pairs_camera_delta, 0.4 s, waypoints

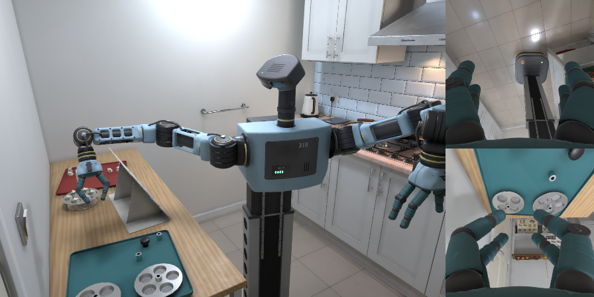R -446 174 1055, 24 96 -11, 89 -17 43, 34, tips 19 -25 131, 19 25 131, -19 25 131, -19 -25 131. L 481 160 726, 3 94 33, -98 9 -18, 112, tips 19 66 131, 19 -66 131, -19 -66 131, -19 66 131. Base. Camera 760, -3 -94 -33

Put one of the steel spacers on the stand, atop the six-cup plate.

R: position x=+61 y=+85 z=+1 rotation rx=-8.2 ry=-23.2 rz=-15.6 grip=-1 index index_x=+0 index_y=-1 index_z=+0 middle middle_x=+0 middle_y=+0 middle_z=+0 ring ring_x=+0 ring_y=+0 ring_z=+0 | L: position x=+0 y=+0 z=+0 | base forward=+0 left=+0 turn_left=+0.0
